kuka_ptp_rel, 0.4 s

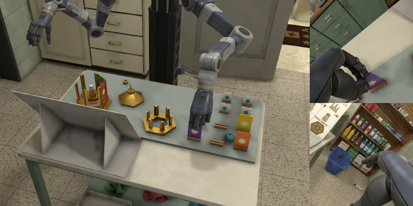R joints 96 32 -44 113 66 -79 -29, 421 -430 1004, 42 4 -90, 90 9 43, 96, tips 15 -12 123, 21 106 124, 4 106 125, -13 107 122, -28 104 102. L joints 55 74 -75 66 61 -60 13, 638 388 933, 0 0 -100, -100 -6 0, 8, tips 15 -36 124, 24 -58 126, 6 -60 125, -10 -40 66, -22 -39 59. Torso joints 569. Base. Camera 1598 583 1813, -73 -27 -63, -35 94 1

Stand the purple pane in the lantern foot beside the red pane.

L: PTP_REL {A1 -0.05, A2 -0.20, A3 -0.02, A4 -0.25, A5 -0.08, A6 0.21, A7 -0.19}
L: GRIP(0.1)
L: SET_thumb({thumb_x 0.1, thumb_y -6.5, thumb_z 0.2})
L: SET_index({index_x 0.1, index_y 5.7, index_z 0.2})
L: SET_middle({middle_x 0.0, middle_y 7.4, middle_z 0.2})
